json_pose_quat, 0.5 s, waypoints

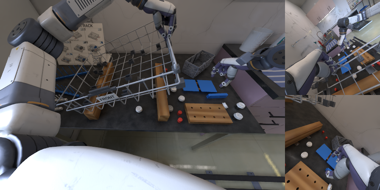R 550 -220 194, 0 0 -100, 91 42 0, 34, tips 15 13 124, 15 80 125, 6 44 74, -10 40 66, -21 39 59. L 563 47 344, 8 -30 -95, -24 92 -31, 0, tips 16 -44 123, 24 -50 125, 6 -46 122, -10 -43 56, -22 -42 51. Base. Camera 123 21 512, 59 17 -79, 28 -96 0
{"right": {"position": [0.550, -0.220, 0.194], "rotation": [0.002, 0.540, 0.842, 0.001], "gripper": 0.034, "thumb": [0.015, 0.013, 0.124], "index": [0.015, 0.080, 0.125], "middle": [0.006, 0.044, 0.074], "ring": [-0.010, 0.040, 0.066], "little": [-0.021, 0.039, 0.059]}, "left": {"position": [0.563, 0.047, 0.344], "rotation": [0.023, -0.127, 0.979, -0.155], "gripper": 0.000, "thumb": [0.016, -0.044, 0.123], "index": [0.024, -0.050, 0.125], "middle": [0.006, -0.046, 0.122], "ring": [-0.010, -0.043, 0.056], "little": [-0.022, -0.042, 0.051]}, "base": [0.000, 0.000, 0.000]}

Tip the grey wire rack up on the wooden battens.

{"right": {"position": [0.550, -0.221, 0.194], "ring": [-0.010, 0.041, 0.066], "little": [-0.021, 0.039, 0.060]}, "left": {"position": [0.548, 0.100, 0.412], "rotation": [0.030, -0.124, 0.966, -0.224], "thumb": [0.020, -0.078, 0.103], "index": [0.017, -0.029, 0.114], "middle": [0.004, -0.034, 0.114], "ring": [-0.010, -0.041, 0.057], "little": [-0.021, -0.041, 0.051]}}
